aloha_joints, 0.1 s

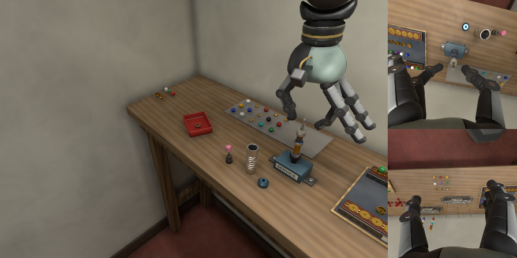R joints -25 128 15 103 -67 29 33, 476 -467 256, 0 0 -100, 0 100 0, 126, tips 0 -75 145, 23 74 147, 0 74 147, -23 74 147. L joints 105 4 -118 65 -68 27 66, 629 30 154, -1 -6 -100, -7 100 -6, 36, tips 0 27 145, 23 -98 133, 0 -26 147, -23 -100 131. Torso joints 789. Base. Camera 220 -122 442, 50 61 -61, 74 -67 -7
[1.828, 0.075, -2.063, 1.132, -1.192, 0.467, 1.156, 0.29, 0.000, 0.027, 0.145, 0.023, -0.098, 0.133, 0.000, -0.026, 0.147, -0.023, -0.100, 0.131, -0.436, 2.231, 0.264, 1.803, -1.165, 0.512, 0.575, 1.00, 0.000, -0.075, 0.145, 0.023, 0.074, 0.147, 0.000, 0.074, 0.147, -0.023, 0.074, 0.147, 0.789, 0.000, 0.000, 0.000]

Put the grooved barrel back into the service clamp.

[1.904, 0.088, -2.045, 1.157, -1.245, 0.520, 1.150, 0.29, 0.000, 0.028, 0.145, 0.023, -0.102, 0.129, 0.000, -0.026, 0.147, -0.023, -0.104, 0.128, -0.435, 2.232, 0.264, 1.802, -1.166, 0.513, 0.574, 1.00, 0.000, -0.075, 0.145, 0.023, 0.074, 0.147, 0.000, 0.074, 0.147, -0.023, 0.074, 0.147, 0.788, 0.000, 0.000, 0.000]
